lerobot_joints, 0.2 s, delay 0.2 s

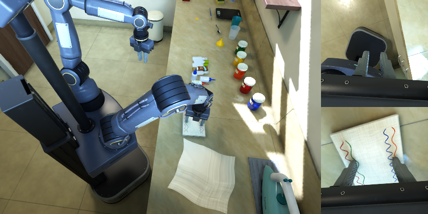R joints 19 28 6 105 -32 47 -29, 436 -324 864, 0 0 -100, 60 -80 0, 70. L joints -46 19 -13 97 -13 76 57, 380 51 1065, 0 0 -100, 34 -94 0, 22. Torso joints 487. Camera -21 -589 1706, 36 44 -82, 79 -62 2
{"right_j1.pos": 19.3, "right_j2.pos": 27.9, "right_j3.pos": 6.2, "right_j4.pos": 104.7, "right_j5.pos": -31.5, "right_j6.pos": 47.1, "right_j7.pos": -29.3, "right_grip.pos": 64, "left_j1.pos": -45.6, "left_j2.pos": 19.2, "left_j3.pos": -12.9, "left_j4.pos": 96.8, "left_j5.pos": -12.8, "left_j6.pos": 75.8, "left_j7.pos": 57.4, "left_grip.pos": 20, "t1.pos": 486.7}

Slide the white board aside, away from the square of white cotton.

{"right_j1.pos": 14.9, "right_j2.pos": 29.0, "right_j3.pos": 9.0, "right_j4.pos": 108.2, "right_j5.pos": -34.9, "right_j6.pos": 46.2, "right_j7.pos": -32.7, "right_grip.pos": 64, "left_j1.pos": -45.6, "left_j2.pos": 19.2, "left_j3.pos": -12.9, "left_j4.pos": 96.8, "left_j5.pos": -12.7, "left_j6.pos": 75.9, "left_j7.pos": 57.4, "left_grip.pos": 20, "t1.pos": 486.3}
